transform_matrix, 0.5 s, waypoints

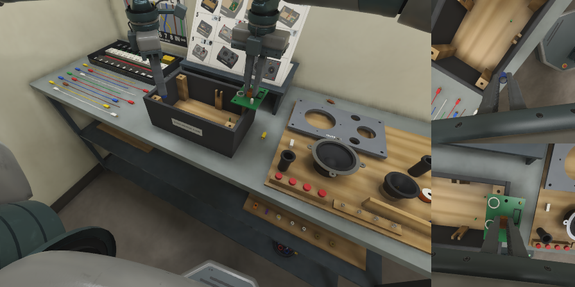R 624 100 992, 0 0 -100, -16 -99 0, 15. L 534 350 995, 0 -1 -100, -81 -58 1, 16. Base. Camera 128 33 1328, 60 22 -77, 34 -94 0
right matrix: 0.987 -0.161 0.000 0.624 -0.161 -0.987 -0.004 0.100 0.001 0.004 -1.000 0.992; gripper: 0.015
left matrix: 0.582 -0.813 -0.003 0.534 -0.813 -0.582 -0.008 0.350 0.005 0.007 -1.000 0.995; gripper: 0.016
base: 0.000 0.000 0.000

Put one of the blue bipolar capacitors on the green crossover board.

right matrix: 0.986 -0.169 -0.003 0.625 -0.169 -0.986 0.002 0.096 -0.003 -0.001 -1.000 0.992; gripper: 0.000
left matrix: 0.581 -0.814 -0.003 0.535 -0.814 -0.581 -0.005 0.346 0.002 0.005 -1.000 0.996; gripper: 0.000
base: -0.009 0.032 0.028
